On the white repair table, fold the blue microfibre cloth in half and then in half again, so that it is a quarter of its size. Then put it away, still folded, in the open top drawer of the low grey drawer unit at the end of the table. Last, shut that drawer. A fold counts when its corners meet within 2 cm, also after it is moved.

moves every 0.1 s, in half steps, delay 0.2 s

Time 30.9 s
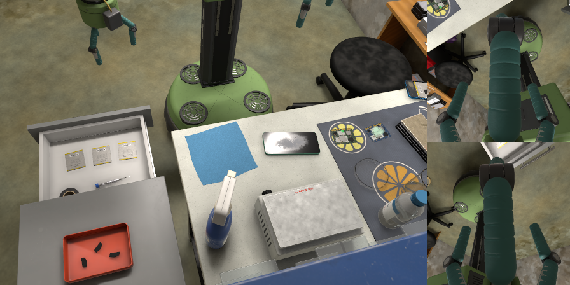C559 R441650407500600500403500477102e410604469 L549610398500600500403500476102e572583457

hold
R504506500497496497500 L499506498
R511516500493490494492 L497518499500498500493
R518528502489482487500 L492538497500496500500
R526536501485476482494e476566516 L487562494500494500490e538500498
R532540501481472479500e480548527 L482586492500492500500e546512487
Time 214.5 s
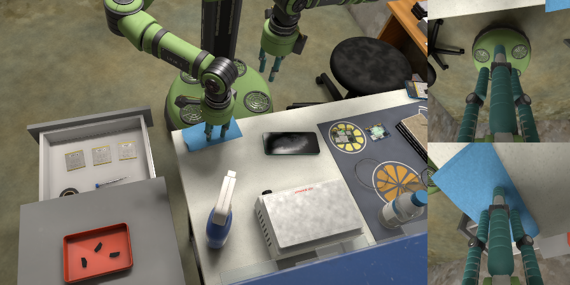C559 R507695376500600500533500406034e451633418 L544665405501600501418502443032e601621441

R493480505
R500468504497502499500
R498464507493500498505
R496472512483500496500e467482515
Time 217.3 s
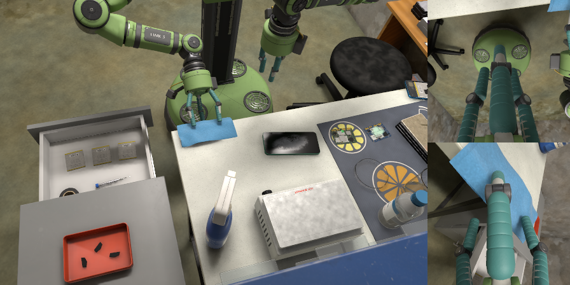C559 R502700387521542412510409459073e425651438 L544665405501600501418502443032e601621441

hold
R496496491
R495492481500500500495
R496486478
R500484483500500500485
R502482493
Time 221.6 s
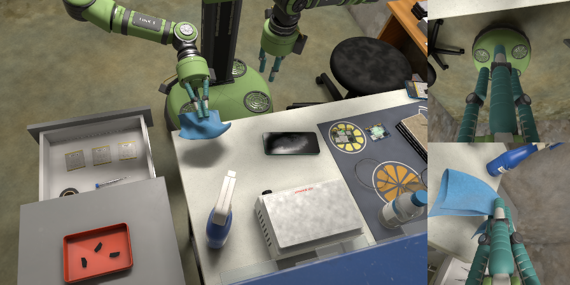C559 R499671373523523406506403478005e420642441 L544665405501600501418502443032e601621441

R498490494
hold
hold
hold
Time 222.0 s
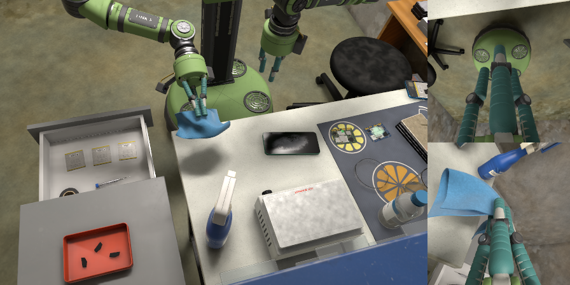C559 R498667371523521405505402480005e419640442 L544665405501600501418502443032e601621441

hold
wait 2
R495500504502490495500e483486522 L490506495494496507496
R489500511507480491500 L479512489486494514492
R482502515510470486500 L468518484480492520500
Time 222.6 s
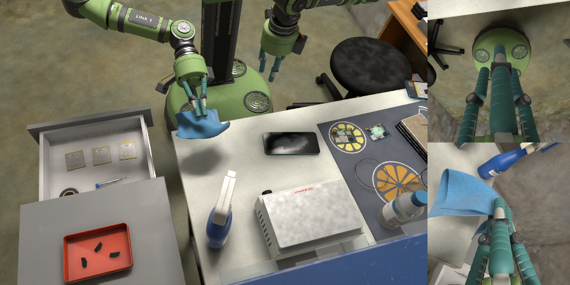C559 R498667371523521405505402480005e419640442 L544665405501600501418502444032e601621441

R482502520511466485500 L461522483476490526495
R482502520511462485500 L457522478473488530500
R482500520511462485500 L457524478473488531495
R480498520511462483500 L457522478473490531500
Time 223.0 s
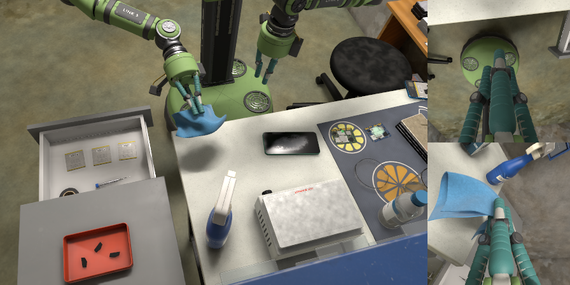C559 R496667373539523411502403475005e412637452 L539668403491599490421486440019e604624442

R482498520510464486500 L458520480473490530496
R487496516507472489500 L468516484479492523500
R492498512505480492500 L479510491487494516500
R497498508504486494500 L486506492491496510500
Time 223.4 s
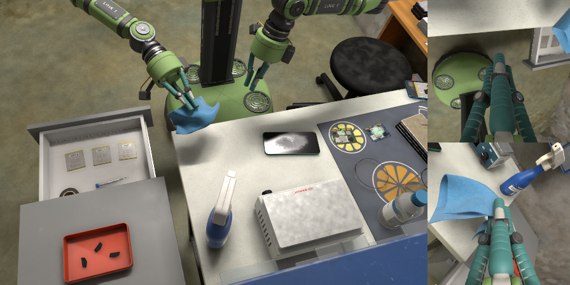C559 R492667377561524424499405469005e406635464 L531672399473592472430462439008e609631443

R494504507505490496500 L489506493492498507500
R489506504506492498500 L489506493494498507500
R487508505504492499500 L490506495494498507500
R491504505503490497500 L490506495493496509500
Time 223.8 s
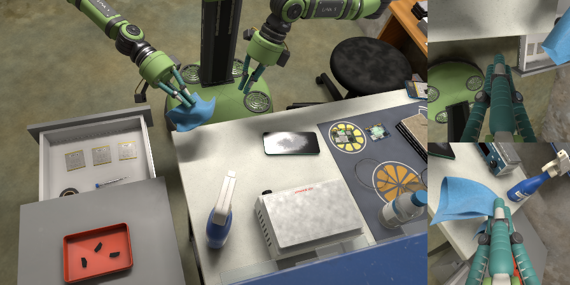C559 R491667378569524432499406466005e405634467 L528674397467587465436452440009e610635444

R497504508504486494500 L486508492491496510503
R496498512507478489500 L475510486483494517503
R489498517510468486500 L466516483479492523489e505524507
R484500521511464483500e505488492 L466518485480492525500
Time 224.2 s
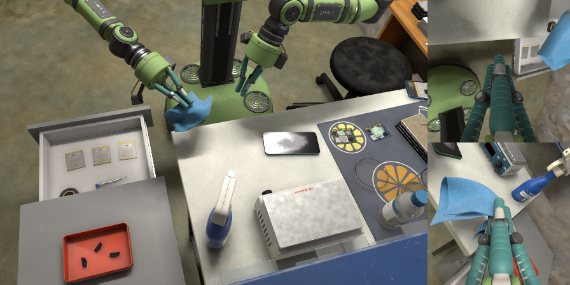C559 R489668379574525437499407463005e405637469 L526675396463584460440446441011e611638444

R484502519511464483500e507486480 L472512487482494520500
R486508520514464486500e509492473 L485510495490496512500
R487508518517464487500e511484462
R492512518522466491500e516476453 Le502500499
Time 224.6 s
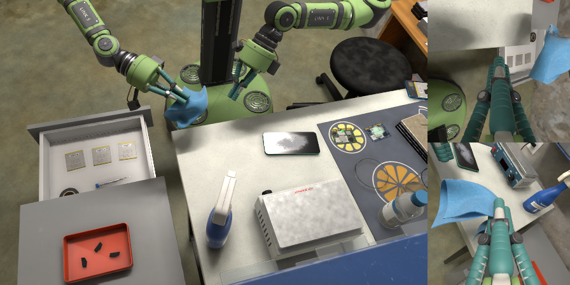C559 R487668383587520455499410457005e405636467 L520678393454573449451431446002e612644445

R494514517525468493500
R495514515526468494500
R496516517526466494500
R497518516525466493500e531496441
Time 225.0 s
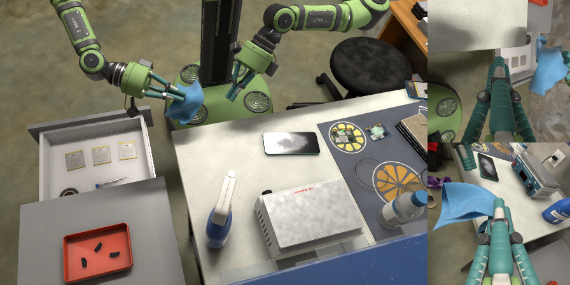C559 R485670386596518477503415447005e408632460 L519678393453570447453429447002e612645445

R497518516525468493500e532508443
R499518515525468493500e534516444
R499516515525468493500e540518446 Le500498500
R499518515523470493500e540526448
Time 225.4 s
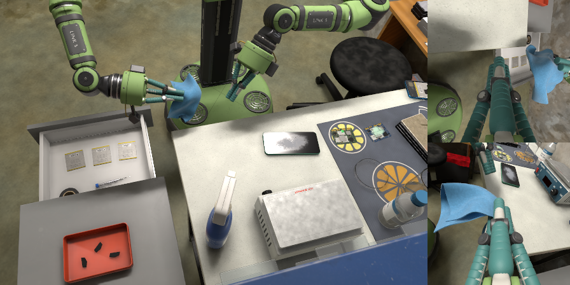C559 R484673389599515500512425435005e413631449 L519678393453570447453429447002e612645445

R499516513521474494500e536524461
R499510509514484497500
hold
L500502500
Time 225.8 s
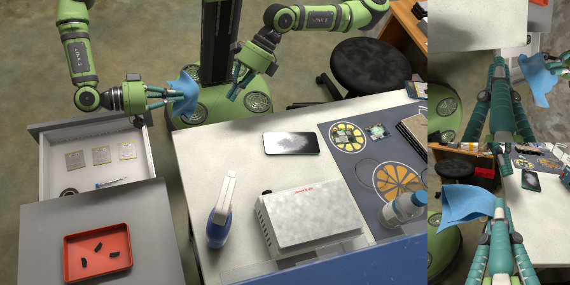C559 R484676391598510518520433429005e420635440 L519678393453570447453429447002e612645445

hold
hold
hold
hold
hold
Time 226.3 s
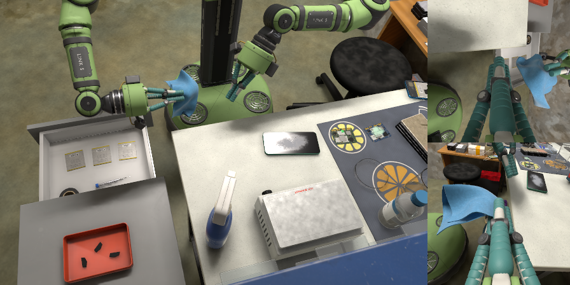C559 R484676392597508524523436427005e421636438 L519678393453570447453429447002e612645446

R502512499508500503500
R506524500517502506500e504518494
R512538498529502508500
R514546497536504510500
R515548494539504513500
R516548492539504513500
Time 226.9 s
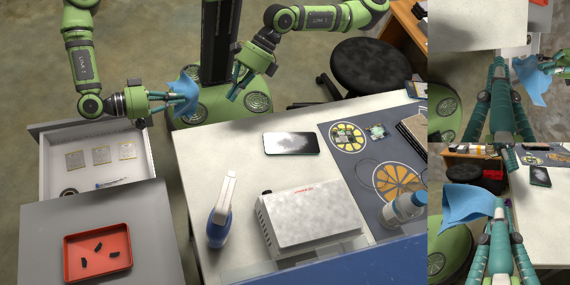C559 R485680392597509524525444421005e422638437 L519678393453571447453429447002e612645445

R514538482539508513500e521526483
R513528472537510514500
R512518463537512514500
R512512459537512512500
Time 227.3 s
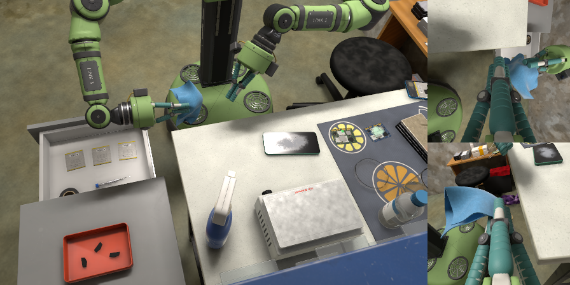C559 R487688390597510523525467409004e427642434 L519678393453570447453429447002e612645445

R513510456538512511500
R513510456538512511500
R512510459538514511500
R509508462537516512500
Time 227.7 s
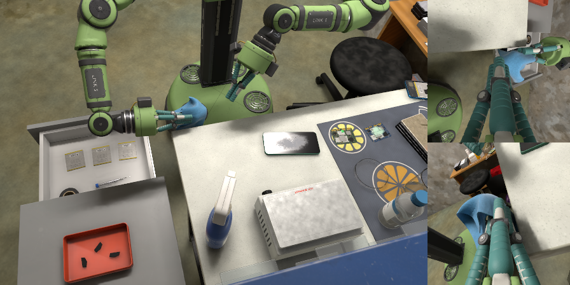C559 R489691383597512519520491402004e432645430 L519678393453570447453429447002e612645445

R507506463537516512500
R507506463537516512500
R509506462537516512500
R510506464536516510500
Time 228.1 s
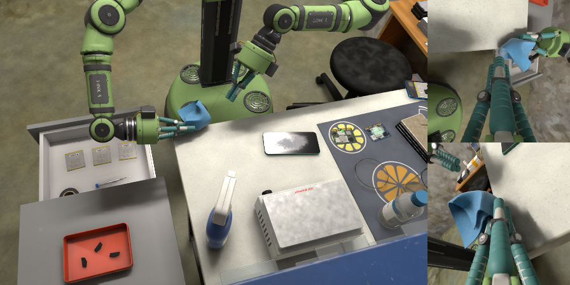C559 R491693376598515514511516402004e436646427 L519678393453570447453429447002e612645445

R509506467533514509500
R506506472529512508500
R504504481519508506500
hold
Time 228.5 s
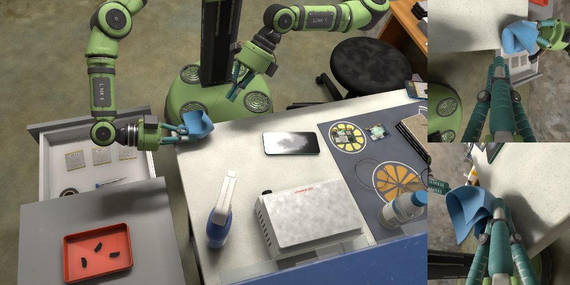C559 R493694369598519508500538408004e441647425 L519678393453570447453429447002e612645445

hold
hold
hold
hold
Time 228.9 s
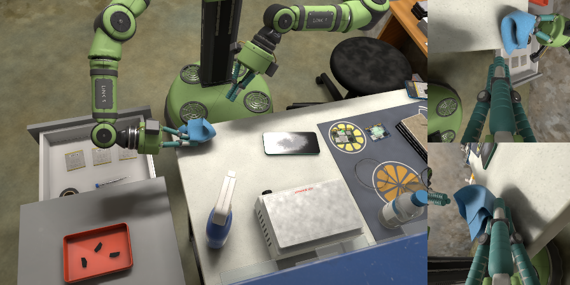C559 R493694367598521507496546411004e442648424 L519678393453570447453429447002e612645445

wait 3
R499492503489498500500 L503492503500508494510
R500484504478494498500 L507484506502518489508
R498476505466490496500 L510476509502528482500
R500474506462488495500 L511474511503534480505
R498472507460488496500 L509472512505536479500
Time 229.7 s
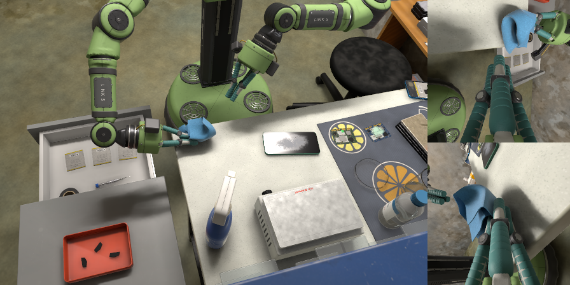C559 R493693367598521507498540408004e441647424 L519677393453572449449431449010e612643445

R499472509460488496500 L509472512505536479511
R499470509460488496500 L509470514503536480500
R498472507460488496500 L511472513502536478505
R500472506460486496500 L511472513502536478500
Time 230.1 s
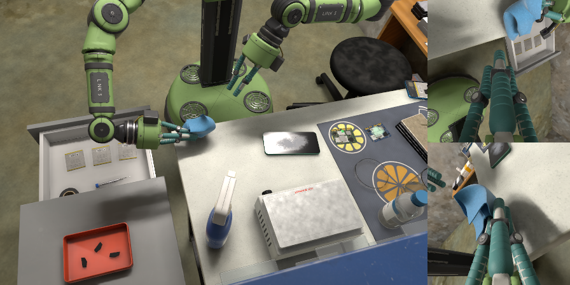C559 R493688369598520509505517402004e438644425 L521672395453579461430440461021e612636444

R500472506462486495500 L511472511504536477505
R500472504462486495500 L511470511505536479500
R501474502462488495500 L511470513505536479505
R503478501460488496500 L511472513503536480500
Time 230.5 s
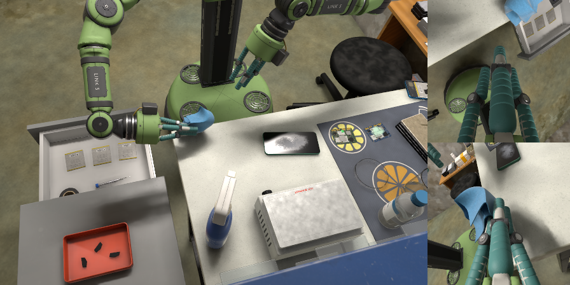C559 R493683370597521512514491401004e436641426 L523667398457586473416451478032e610630444

R503482501460486496500 L511472513502536478504
R502484499460486496500 L512472510502536478500e473460495
R502484499461486498500 L511472511503536480504e470464494
R504484499461486498500 L512474510504532481500
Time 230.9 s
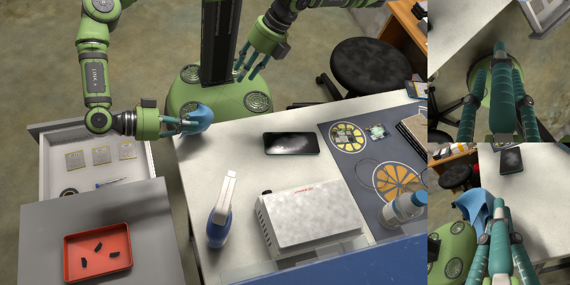C559 R493679370597522514521467408004e435640427 L526661400463592484407463498042e606625442

R504484499461486498500 L510478509503528484500
R505484496461486498500 L507486506502518489500
R503484497461486498500
R505484496460486496500
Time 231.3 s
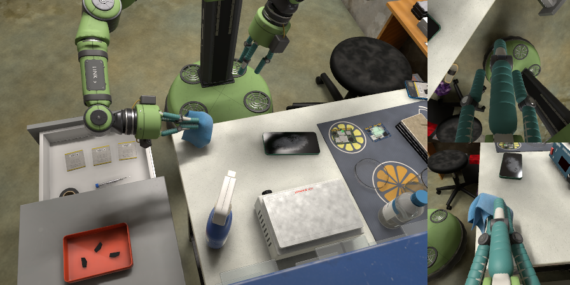C559 R494676370596524517528445422004e436638426 L528656402472596493405474517046e601619442

R505486496458486497500
R505486496459486499500
R502484495461486498500 L500500500
R503484497461486498500
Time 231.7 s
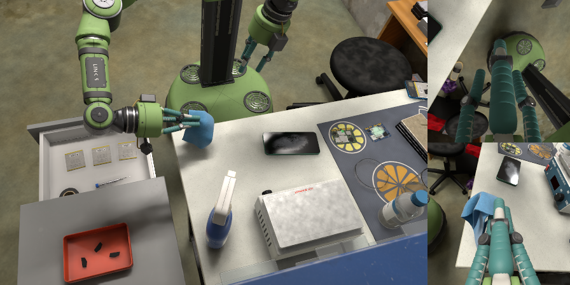C559 R494673369594527519533426441004e437637425 L528656402475597494405476521046e600618442

R505484496461486498500
R505484496461486498500
R502486495461486498500
R504484494460486496500e502484499
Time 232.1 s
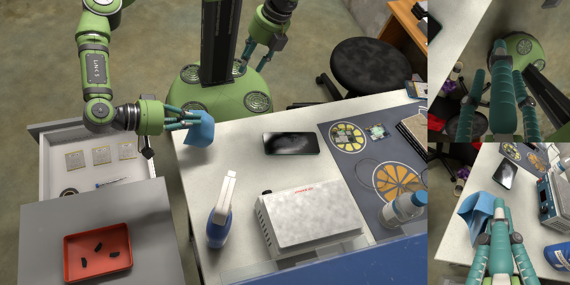C559 R495670368593531520537414465004e437636425 L528656402475597494405476521046e600618442

R505484496460486496500
R505486496463486497500
R503488497465488498500
R501492497
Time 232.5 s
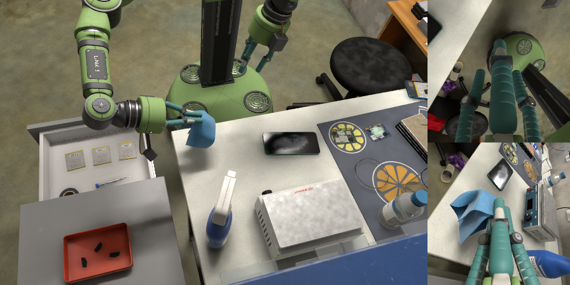C559 R496667368592535520537408491004e437633425 L528656402475597494405476521046e600618442

R500496500489498500500
hold
hold
hold
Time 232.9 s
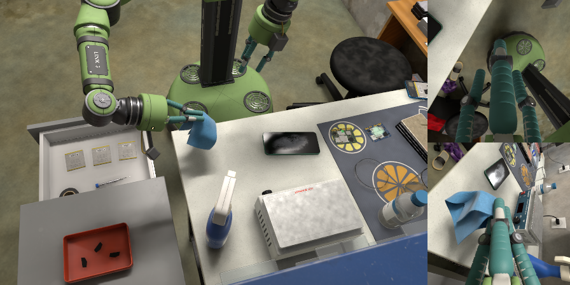C559 R496666367591537519537407507004e437632425 L528656402475597494405476521046e600618442

hold
hold
hold
hold
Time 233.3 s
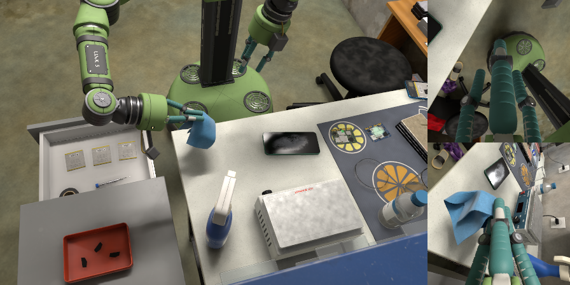C559 R496666367591538518537407508004e437632425 L528656402475597494405476521046e600618442

hold
hold
hold
hold
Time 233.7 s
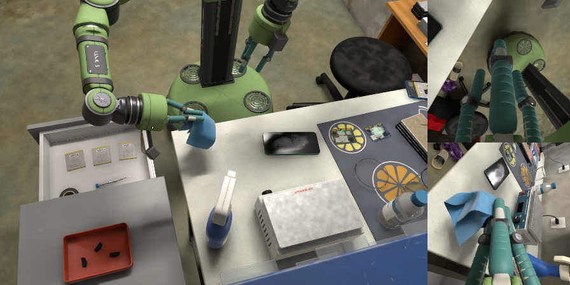C559 R496666367591538518537407508004e437632425 L528656402475597494405476521046e600618442

hold
hold
hold
hold
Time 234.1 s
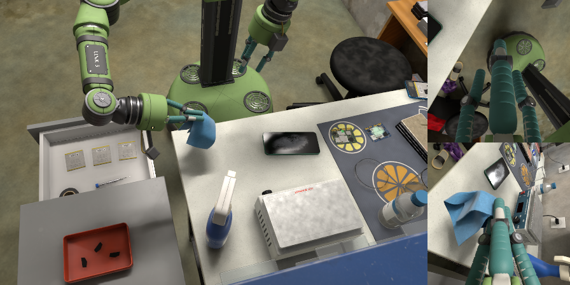C559 R496666367591538518537407508004e437632425 L528656402475597494405476521046e600618442

R495502498500510500500 L494508496500498500505
R490504497500524500500 L488520490501496497518
R486506497500534500500 L473540478503494497500
R482506498500540500500 L461556470502492495518
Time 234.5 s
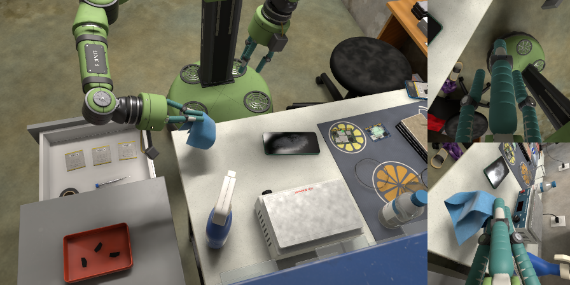C559 R496666367591538515537407506004e436632426 L528656402475597494405476520051e599618441

R481508496500542500500 L453568462502490495500
R483508496500540500500 L456568463502490495500
R489504498499526498500 L469548475
R496502500e482518520 Le480508497
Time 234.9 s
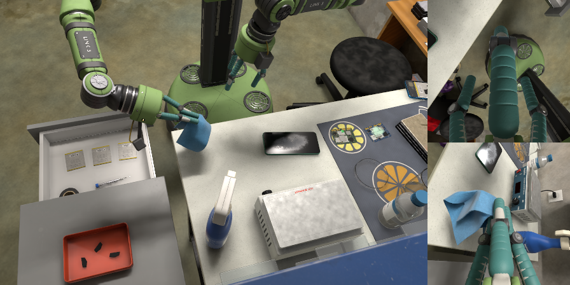C559 R493667367592538495538407498004e424631436 L522665397478597495404479516078e591622439

Re495528508 Le498498501
Re498532505
Re498532507
Re500532504
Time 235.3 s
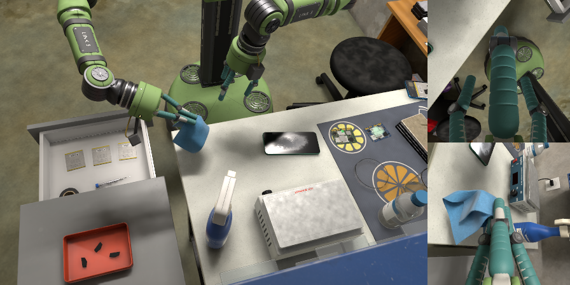C559 R492668366592537485537407494004e419634441 L518671394479598495403480513078e585624438

Re500526504
Re501530504
Re501528504
Re503532503
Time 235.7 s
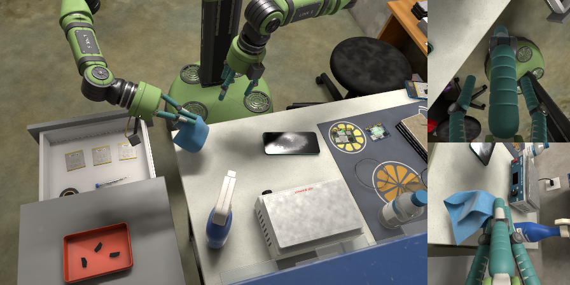C559 R492668366592537485537407494004e419639441 L518671394479598495403480513078e585624438

Re503530503
Re506536504
Re507534502
Re508534503
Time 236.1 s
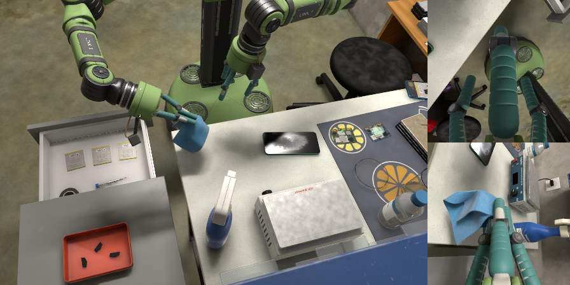C559 R492668366592537485537407494004e420645442 L518671394479598494403480513078e585624438

Re511536500
Re513540501
Re517544500
Re519542499
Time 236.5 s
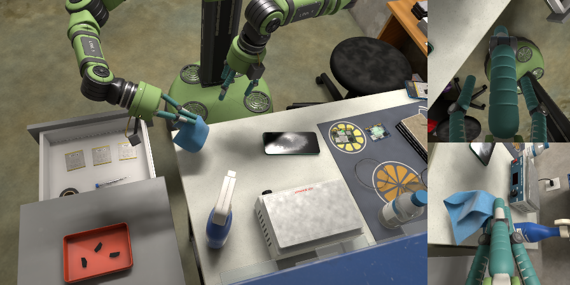C559 R492668366592537485537407494004e421651442 L518671394479598494403480513078e585624438

Re523544498
Re526544496
Re533548496
Re536548495
